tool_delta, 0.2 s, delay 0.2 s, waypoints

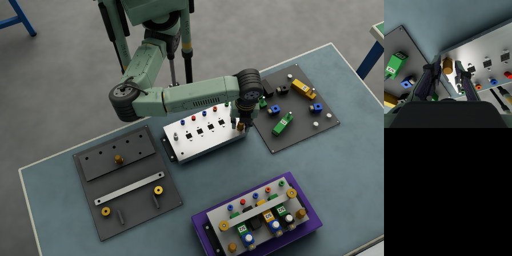R 142 1083 547, 0 100 0, -100 0 2, 31. Base. Camera 1149, -2 90 44, 100 2 0

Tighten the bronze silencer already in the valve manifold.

R500499500500500440500 B500500500
